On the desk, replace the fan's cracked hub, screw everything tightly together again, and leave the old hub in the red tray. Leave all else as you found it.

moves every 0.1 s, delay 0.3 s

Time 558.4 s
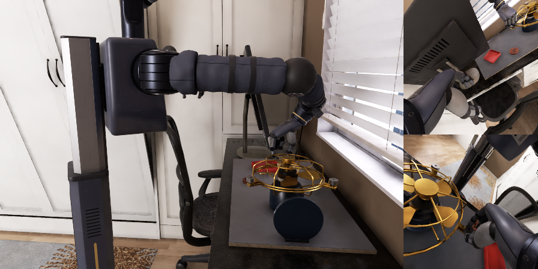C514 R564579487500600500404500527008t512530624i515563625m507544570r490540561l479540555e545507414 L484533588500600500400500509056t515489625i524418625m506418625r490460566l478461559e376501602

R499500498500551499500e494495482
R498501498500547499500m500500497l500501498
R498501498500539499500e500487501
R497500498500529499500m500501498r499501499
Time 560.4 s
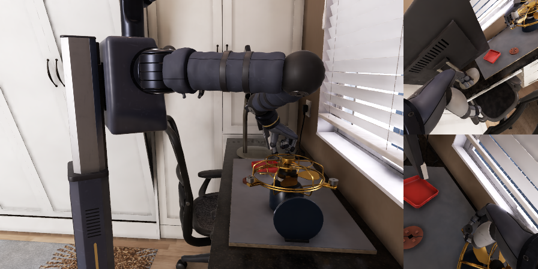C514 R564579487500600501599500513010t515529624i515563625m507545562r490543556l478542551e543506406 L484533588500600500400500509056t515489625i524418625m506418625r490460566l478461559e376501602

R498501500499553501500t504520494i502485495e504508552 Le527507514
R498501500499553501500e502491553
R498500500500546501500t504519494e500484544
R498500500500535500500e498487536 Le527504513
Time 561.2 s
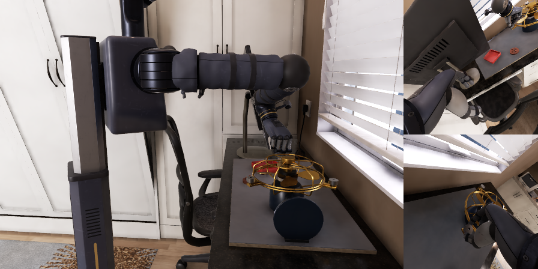C514 R564579487500600500529500404008t514531624i515563625m507545562r490543556l478542551e546503435 L484534588500600500400500509056t515489625i524418625m506418625r490460566l478461559e376501602

Rt505516495i502486496
Rt505519494i503484495
Rt503512497i501489497
Rt501503499i500498499e499503514
R499501499500497500500t500499500i500501500e498497515
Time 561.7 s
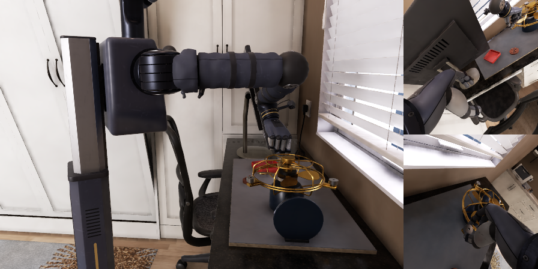C514 R564579487500600500526500403009t514530624i516563625m507545562r490543556l478542551e546503435 L484533588500600500400500509056t515489625i524418625m506418625r490460566l478461559e376501602

R498501500500490500500t500498500i500503500e498493515
R498500500500481500500t501497500i500504500
R498500499500472500500t500497500
R498501498500465500500i500502500
R498501499500463500500t500497500m500499504r500498504l501498502
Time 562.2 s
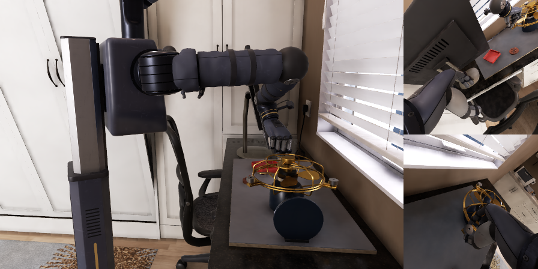C514 R564579487500600500533500405012t514528624i516565625m507545562r490543556l478542551e546499436 L484534588500600500400500509056t515489625i524418625m506418625r490460566l478461559e376502602

R498500499500465500500t501498500i500501500m500499506r500499504l500499503
R498500500500472500500i500501500m500500506r500498507l501498506
R498501500500480500500i500501500m499500506
R498501500500490500500m499500506r500500503l500500503
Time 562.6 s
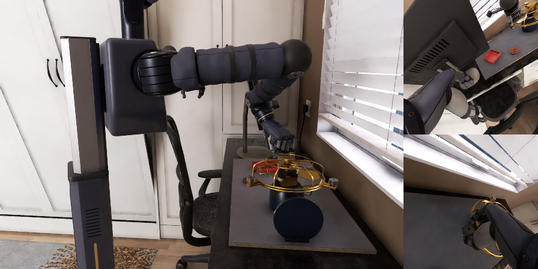C514 R564579487500600500578500437017t514524624i515568625m507544564r490542558l478541552e546495427 L484533588500600500400500509056t515489625i524418625m506418625r490460566l478461559e376502602

Rm500499504r500500502l500500502
Ri499501500m500500502r500500502l500500502
Rm500500501
Rr500500502
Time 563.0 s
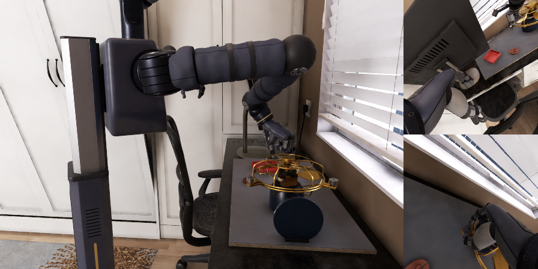C514 R564579487500600500591500459018t515524624i515570625m506544572r490541563l478540557e545494424 L484533588500600500400500509056t515489625i524418625m506418625r490460566l478461559e376502602

Rm500500501
R497501499
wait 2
Rt500501500
R497501499500501500500t500504500i500496500
hold
R498500499500501500500t500504500
R498500500t500504500i500496500
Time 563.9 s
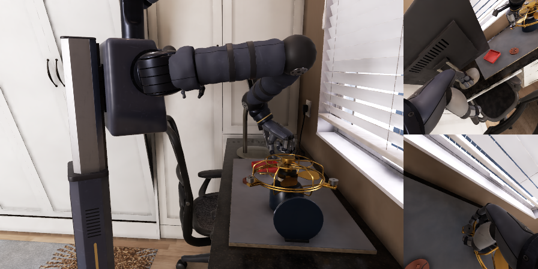C514 R564579487500600500591500458018t515524624i515571625m506543574r490541566l478539559e545494424 L484533588500600500400500509056t515489625i524418625m506418625r490460566l478461559e376502602

R498500500500503500500
R498501499499509500500i500496500
R498501499499516500500t500502499i500498499
R498501500500526500500t501510497i502491497m500500498r500500498l501500499
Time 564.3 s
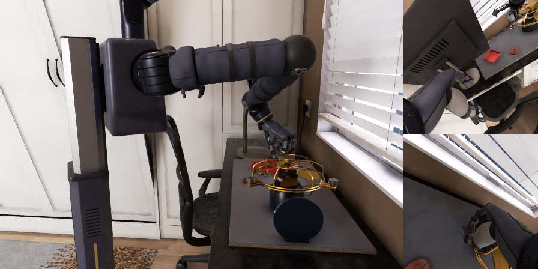C514 R564579487500600500590501457011t515528624i515567625m506543574r490541566l478539559e545494424 L484533588500600500400500509056t515489625i524418625m506418625r490460566l478461559e376502602

R498501500500534500500t502517495i502485495m500500497r500500497l501500497e501514531
R497501500500537500500t503519494i502484495m500500497
R497501500500536500500t505519494m500500497r500500497l500500497
R497500499500529500500i503484495m500500497r500500497
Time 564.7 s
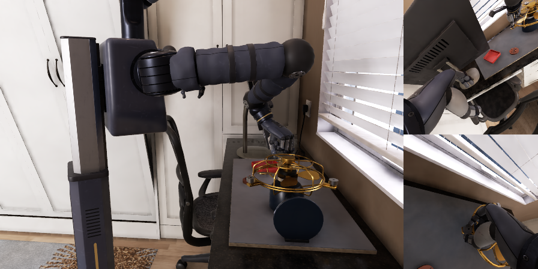C514 R564579487500600500577500436009t514530624i515564624m506543574r490541566l479539559e546497428 L484533588500600500400500509056t515489625i524418625m506418625r490460566l478461559e376502602

R497501499500521500500m500500497r500500497l500500498
R497501499500511500500m500500497r500500497l501501498
hold
Rt508518494m500500497r500501497l500501498
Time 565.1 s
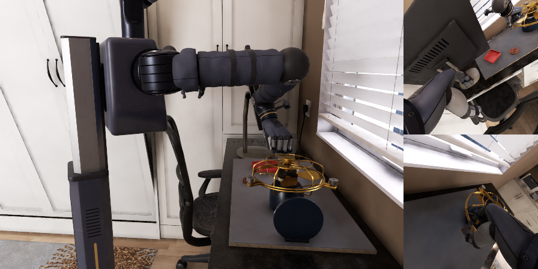C514 R564579487500600500536500407007t512531624i516563624m507543570r490541562l479540556e546501435 L484533588500600500400500509056t515489625i524418625m506418625r490460566l478461559e376501602

hold
Rt506514496i500488496
Rt502505499i500496499m500500501r500499501
R498500499500499500500t499499500i500501500m500500502l501500501
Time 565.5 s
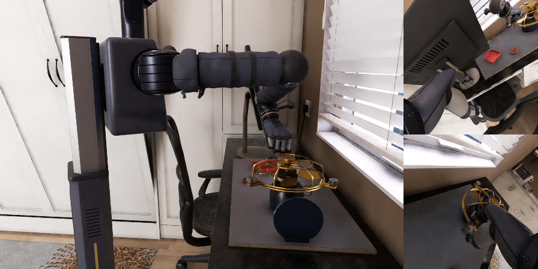C514 R564579487500600500527500404007t512531623i517563625m507543566r490541558l479541553e546502435 L484533588500600500400500509056t515489625i524418625m506418625r490460566l478461559e376501602

R498500499500492500500t500498500i501502500
R498501499500483500500t500497500i500503500e499498509
R498501499500474500500i500503500
R498500500500467500500i500501500
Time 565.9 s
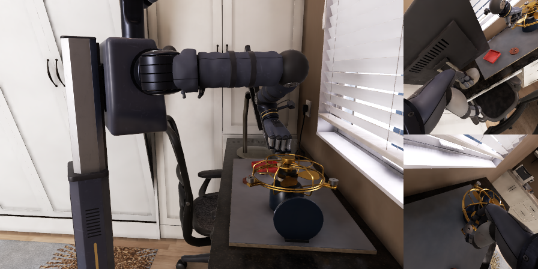C514 R564579487500600500529500404010t511529624i517565625m507543566r491540559l479541553e546501435 L484533588500600500400500509056t515489625i524418625m506418625r490460566l478461559e376501602

R498500500500463500500t501497500i499501500m500500502r500500502l500499502
R498500499500464499500t502497500i499501500m500500505r500499503e500495491
R498500499500470499500t503497501i499502501m500500506r500500502
R498501499500479500500r500500502l500500502
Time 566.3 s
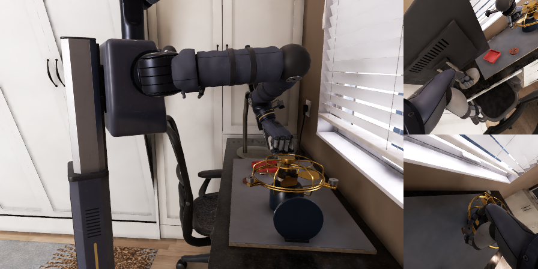C514 R564579487499600500561501420013t512527624i517567625m507543567r491540559l479541553e546498432 L484533588500600500400500509056t515489625i524418625m506418625r490460566l478461559e376502603

R497502499500489500500i499501500r500500502
Rm500500501
Rm500500501r500500502l500500502
Ri500501500
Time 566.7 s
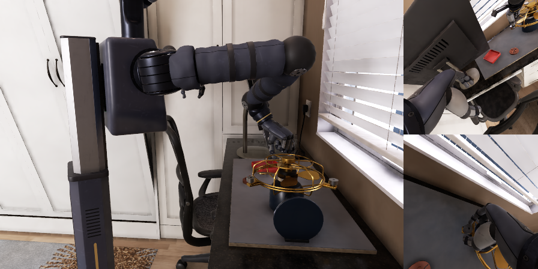C514 R564579487500600500590500457018t514524625i516570626m507543573r491540562l479540556e546494423 L484533588500600500400500509056t515489625i524418625m506418625r490460566l478461559e376501602

Rt500506500i500497501r499501503l500499503
R498500500i500496500
Rt500506500i500495500
R498501500500501500500t500502499
Rt501508498i501491498m500500499r500500498l500500499
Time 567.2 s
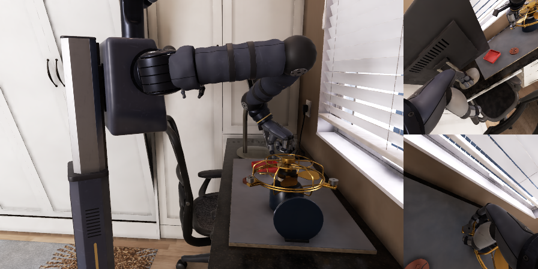C514 R564579487500600500591500458017t515525625i515570625m507543574r490540565l479540559e546494423 L484533588500600500400500509056t515489625i524418625m506418625r490460566l478461559e376501602

R498501500500501500500t502515495i502484495m500500497r500500497l501500497
R498501500500503500500t502520493i503481493
R498500500500509500500m500500497r500500497l501501497
R498500500500516500500t503519494i503482494m500500497r500500497
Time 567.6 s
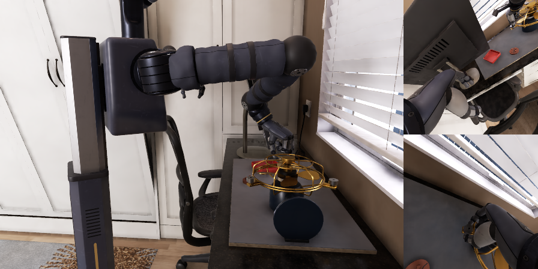C514 R564579487500600500590500457009t515530624i515565625m507543574r490541566l478539560e546494424 L484533588500600500400500509056t515489625i524418625m506418625r490460566l478461559e376501602

R497500499499526500500m500500497l501500498e501510527
R497500499499534501500t506519494m500500497r500500497l500500498
R497500500500537500500
R498500500500537500500t508519494m500500497r500501497l500500498
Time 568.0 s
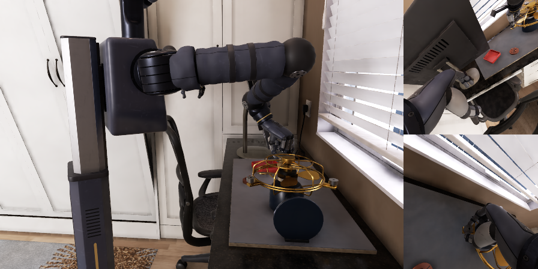C514 R564579487500600501584500446008t512531624i516564625m507543570r490540562l479540556e546496426 L484533588500600500400500509056t515489625i524418625m506418625r490460566l478461559e376501602

R499500500500530500500e499515524
R499501500500521500500t510519494m500500497r500501498l500501498
R498501500500511500500
R497500500500504500500t512519494m500501498r500501498
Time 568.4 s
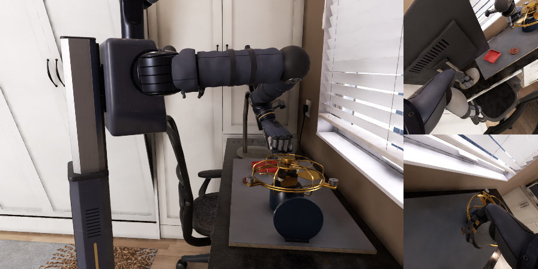C514 R564579487500600500545500411007t510531623i516563625m507543566r490540559l479540554e546500434 L484533588500600500400500509056t515489625i524418625m506418625r490460566l478461559e376502603

hold
Rm500501499r500501499l500501499
R498501500t508515496i501487496
Rt502505499i500496499
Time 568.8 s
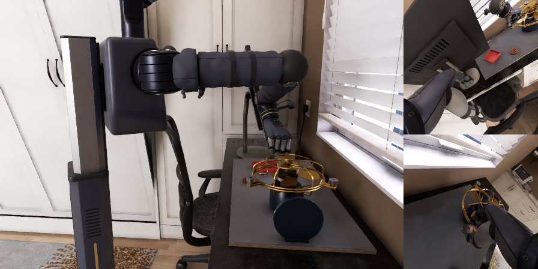C514 R564579487500600500526500404007t510531624i516563625m507544563r490542557l478541552e546502436 L484533588500600500400500509056t515489625i524418625m506418625r490460566l478461559e376501602

Rt499499500i500501500m500499501r500499500l500499501
Rt499498500i500502500
Rt500497500i500503500
Rt500496500i500503500
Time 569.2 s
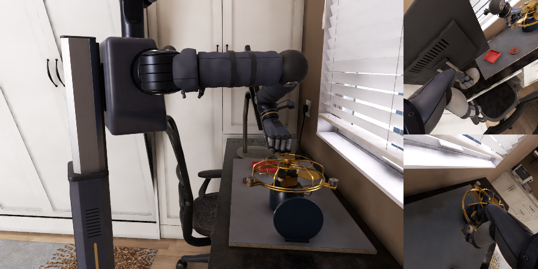C514 R564579487500600500527500404009t511530624i516565625m507544563r490542556l478541551e546502436 L484533588500600500400500509056t515489625i524418625m506418625r490460566l478461559e376501602

Rt502487500i500513500m500500505r500499502l500500502
R498500499t503480500i499520500m500500506r500499506l501499503
Rt503479500i499519500m500499507r500499505
Rt503486500m499500506l501498503
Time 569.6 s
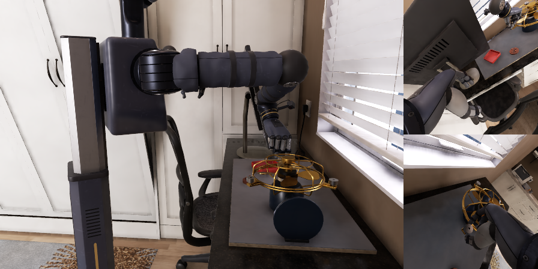C514 R564579487500600500526500404018t511524624i516571625m507544565r490541557l478541552e546502436 L484533588500600500400500509056t515489625i524418625m506418625r490460566l478461559e376501602

Rr500500502l501498503
Rm500501503r500500502
Ri500501500r500500502l500500502
Rm500500501r500500502
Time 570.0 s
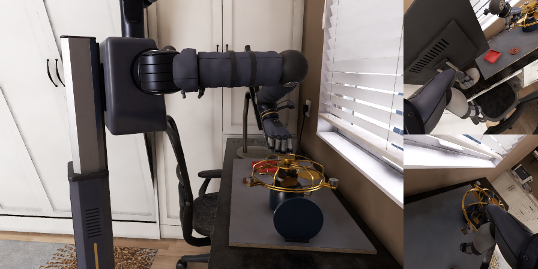C514 R564579487500600500526500404046t514505624i515589625m506543572r490540562l479539556e546502436 L484533588500600500400500509056t515489625i524418625m506418625r490460566l478461559e376501602

Rr500500502
Rl500501501
R498500499
R498495499e499500513 Le527505512
R497490500e498493514
R494487503500496500500e497488516
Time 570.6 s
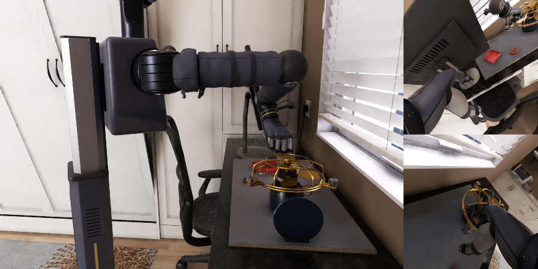C514 R564579487500600500526500404048t515503624i515590625m506544574r490540565l478539559e546502436 L484533588500600500400500509056t515489625i524418625m506418625r490460566l478461559e376501602

R491487507500491500500e497490517
R486489512500484500500
R481493516500478500500
R476499519502475498500
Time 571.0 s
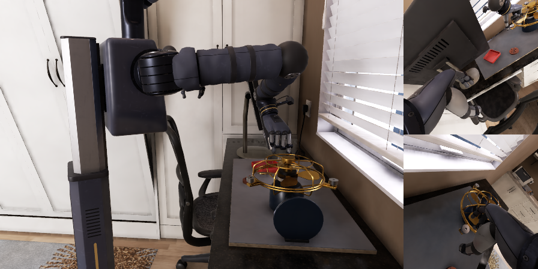C514 R563575488500600500530500405048t515503624i515590625m506544574r490540565l478539559e545496437 L484534588500600500400500509056t515489625i524418625m506418625r490460566l478461559e376501602

R475505521504476495500
R476516520507482490500
R477527516511489487500e500524516
R480531512513495487500e502540508
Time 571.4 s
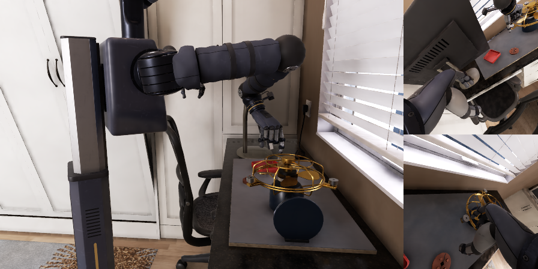C514 R555572496502600502560500420048t515503624i515590625m506544574r490540565l478539559e545492440 L484533588500600500400500509056t515489625i524418625m506418625r490460566l478461559e376501602

R484531509513499488500e501567495
R485531508512500488500e495587486
R486533507514502486500e485590483
R486532507514502486500e478577485
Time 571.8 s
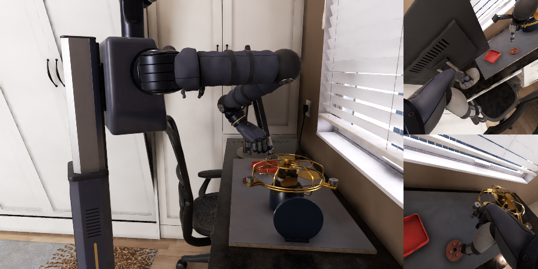C514 R548582504519596519571500430048t515503624i515590625m506544574r490540565l478539559e545501445 L484533588500600500400500509056t515489625i524418625m506418625r490460566l478461559e376501602

R488528505512501488500e477558488
R490522504509500490500e480540492
R493515503506500493500e486524495
R496509502504500496500e492512498
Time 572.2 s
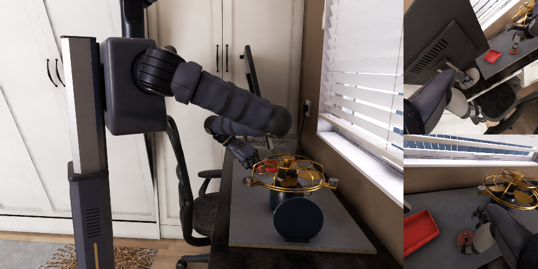C514 R543596508536586537571501429048t515503624i515590625m506544574r490540565l478539559e539537439 L484533588500600500400500509056t515489625i524418625m506418625r490460566l478461559e376501602

R498505500502500498500
hold
hold
hold
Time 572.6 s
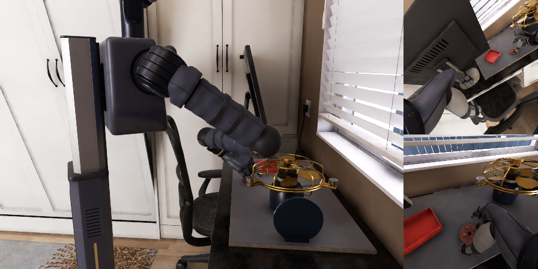C514 R541601509543579543571500429048t515503624i515590625m506544574r490540565l478539559e532551436 L484533588500600500400500509056t515489625i524418625m506418625r490460566l478461559e376501602

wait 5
R498504500
R498509500e496506499
R498514499e492512497
R498516498e491513496
R498513498e492510497
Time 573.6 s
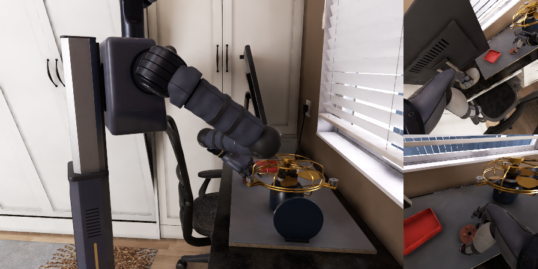C514 R541601509543579544571500429048t515503624i515590625m506544574r490540565l478539559e531551435 L484533588500600500400500509056t515489625i524418625m506418625r490460566l478461559e376501602

R498508499e495506499
R498504499e498502501
R498502500
hold
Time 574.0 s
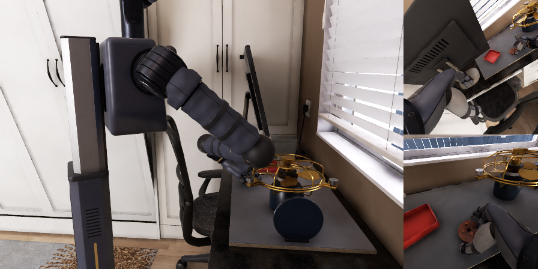C514 R541607509543579544571501429048t515503624i515590625m506544574r490540565l478539559e527557433 L484533588500600500400500509056t515489625i524418625m506418625r490460566l478461559e376501602

hold
Rt500506500i500496500
Rt500513500i500488500
Rt500506500i500495500m500500499e499501501
Ri500498500m500500499
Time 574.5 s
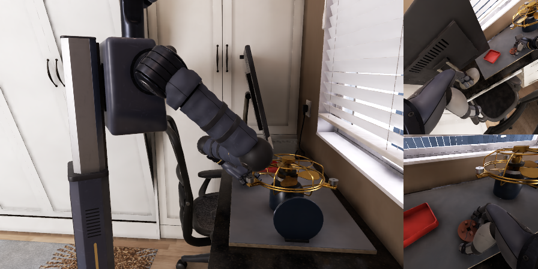C514 R541608509543579544571500429048t515503624i515590625m506544574r490540565l478539559e526559432 L484533588500600500400500509056t515489625i524418625m506418625r490460566l478461559e376501602

Rt500503500i500496500
Rt500511499i501488499m500500498r500501498l501500498
Rt501517498i502482498m500500497r500500497
Rt501517498m500500497l501500497
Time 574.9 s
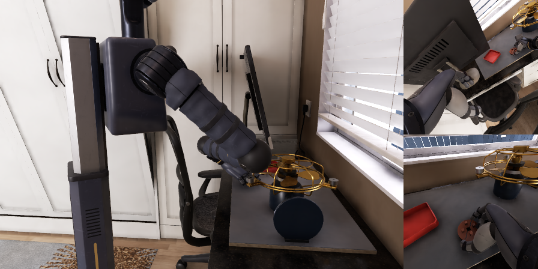C514 R541608509543579544571501429038t515510624i515584625m506544574r490540565l478539559e525560431 L484533588500600500400500509056t515489625i524418625m506418625r490460566l478461559e376501602

Rt501519498i502482498m500500497r500500497
Rm500500497r500500497l500500498
R499502500t501518498m500500497l500500498e498502502
Rm500500497r500500497l500501498e496505500
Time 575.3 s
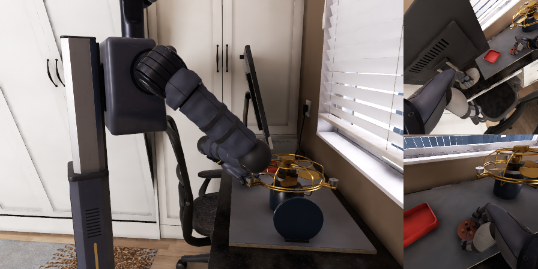C514 R541608509543579544571501429035t515512624i515582625m506544571r491540563l479539557e525560431 L484533588500600500400500509056t515489625i524418625m506418625r490460566l478461559e376501602

R498502499
Rm500500497r499501497l500501498e497503502
hold
R498499500e497503502
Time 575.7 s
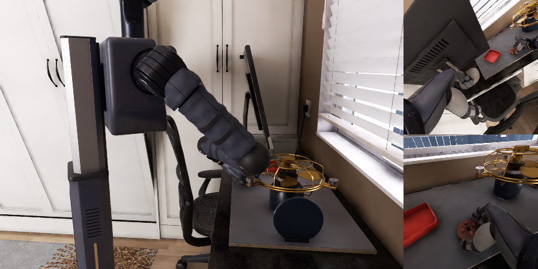C514 R541608509543579544571501429035t516512624i516582625m506544567r491540559l479540554e523562430 L484533588500600500400500509056t515489625i524418625m506418625r490460566l478461559e376501602

R499495500m500501498r500501499l500501499e497503502
R498488500e498502501
R498485499t500517497i501481497r500501499l500501499e498502502
R499487500t501514498i500486498r500501499e498502503
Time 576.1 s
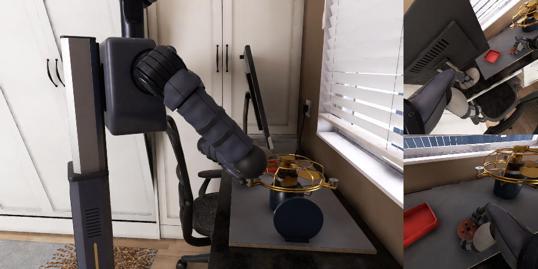C514 R541608509543579544571501429035t516513624i516581625m506544564r490541557l478541552e520565429 L484533588500600500400500509056t515489625i524418625m506418625r490460566l478461559e376501602

R499491500t501510499i500491499r500502499e499500503
R498495500t501508499i500494499e501498504
Rt499491501i499510501m500499508r500498507l501498506
hold
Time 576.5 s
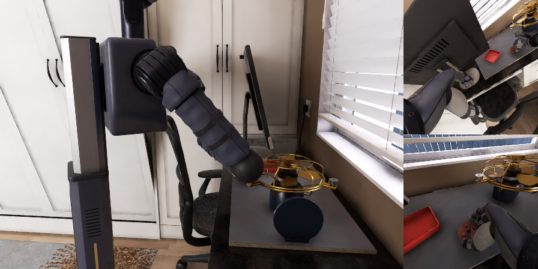C514 R541602509543579543571501429029t515516624i515577625m506545563r490542556l478542551e519566428 L484533588500600500400500509056t515489625i524418625m506418625r490460566l478461559e376501602

hold
Rm500500505r500500502
R499500499500500500500m500500504r500500502l500500502 L498502499
R497500501t500491500i500509500r500500502
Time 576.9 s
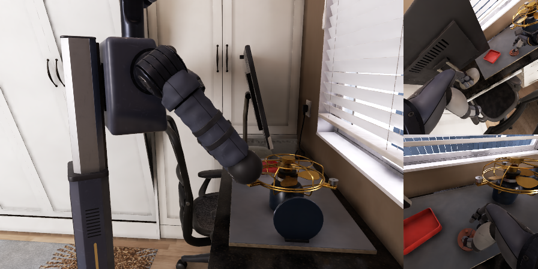C514 R541601509543579544571501429026t515518624i515576625m506543569r490541561l479540556e518567428 L484533588500600500400500509056t515489625i524418625m506418625r490460566l478461559e376501602

R494501504t500486500i500514500r500500502e497502508
R492502505r500500502l500500501e494505509
R493502505e495504509
R495502503500500499500e498502508
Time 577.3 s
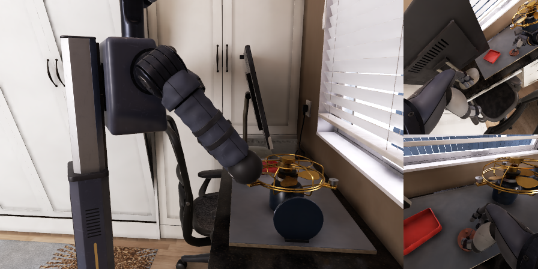C514 R541601509543579544571501429033t515514624i515580625m506544574r490540564l479540558e518567428 L484534587500600500400500509056t515489625i524418625m506418625r490460566l478461559e376501602

R497501501
hold
hold
hold
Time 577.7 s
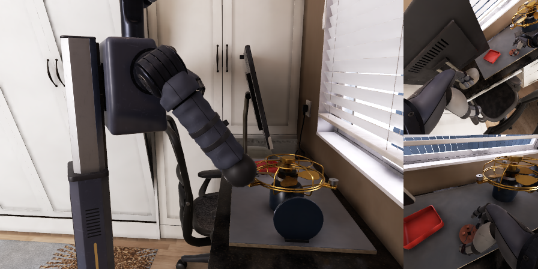C514 R538601511543579544570501429050t515502624i515591625m506544574r490540566l478540559e514570430 L484534588500600500400500509056t515489625i524418625m506418625r490460566l478461559e376501602

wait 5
R499505500
R499509500e496503503
R498513499e490507501
R498515499e488508501
R498513499e490506503
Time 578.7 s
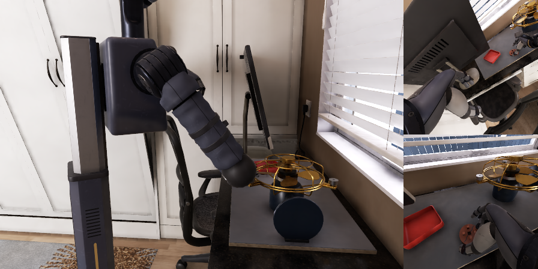C514 R539602511544579544570500429051t515502624i515592625m506544574r490540566l478540559e513571430 L484534587500600500400500509056t515489625i524418625m506418625r490460566l478461559e376501602

R498509499e495504504 L497500500
Re500501505
R499501500
hold
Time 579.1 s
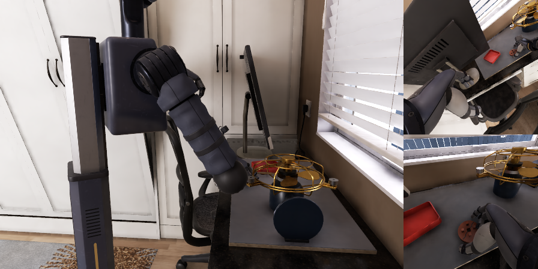C514 R538608511543579544570500429051t515502624i515592625m506544574r490540566l478540559e507575428 L484534587500600500400500509056t515489625i524418625m506418625r490460566l478461559e376501602

Rt500501500
hold
hold
R499501500
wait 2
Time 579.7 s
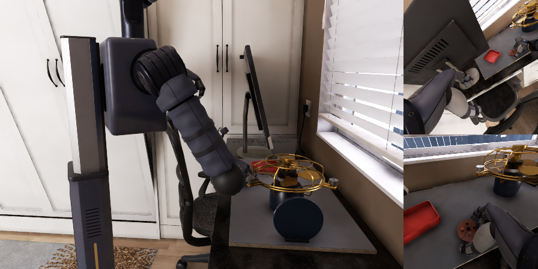C514 R538608511543579544570501429050t515502624i515592625m506544574r490540566l478540559e507575428 L484534587500600500400500509056t515489625i524418625m506418625r490460566l478461559e376501602

Rt500505500i500495500
R499500500t500513500i500487500
Ri500487500e499500506
R499501500t500504500i500495500
Rt501509500i501491500m500500497r500500497l501500498
Rt501516499i502484499
Rt501517498i502484498m500500497r500500497l501500497
Rt501519497i502482497m500500497r500500497e502499506
